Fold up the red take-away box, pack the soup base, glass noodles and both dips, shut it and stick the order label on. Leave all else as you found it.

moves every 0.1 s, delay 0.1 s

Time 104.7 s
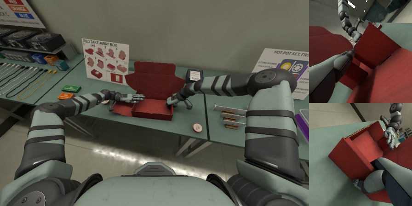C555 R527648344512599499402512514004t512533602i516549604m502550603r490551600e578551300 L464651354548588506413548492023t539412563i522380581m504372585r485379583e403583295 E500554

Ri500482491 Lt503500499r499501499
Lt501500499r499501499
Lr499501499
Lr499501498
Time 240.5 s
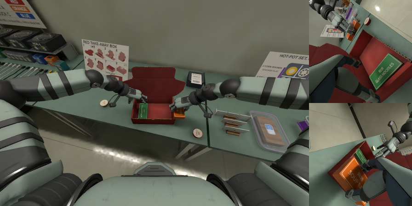C555 R529623325501599517400500505053t512506604i520571605m505571605r491536547e602540276 L470623338498598518400500492080t513509604i520416606m505413605r492466555e399551288 E500554

R461501528500498500500 L448503508500484500500
R464501526501497500500e467507528 L448504508500484500500
R477500516e479507518 L449503508500483500500
Re494504506 L450502508500483500500
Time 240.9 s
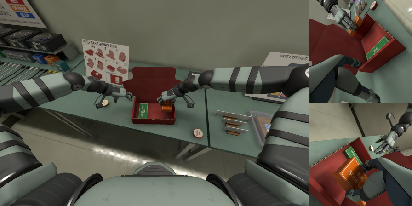C555 R515624336501599517400501502053t512506604i520571605m505571605r491536547e587541290 L452625342495598517404500471080t513509604i520416606m505413605r492466555e389553277 E500554

L451503508500484500500
L451504510500484500500
L451505513500484501500e492510491
L452507516500485501500
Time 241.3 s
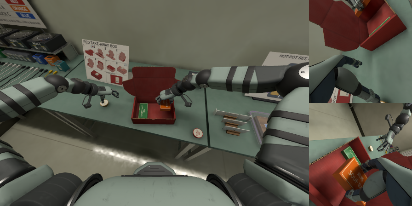C555 R513623338501598518400501501053t512506604i520571605m505571605r491536547e585542291 L428626347492599515415501447080t513509604i520416606m505413605r492466555e382556270 E500554

L454509519500486500500
L459509520500487500500
R501499499 L475504513500492501500
hold
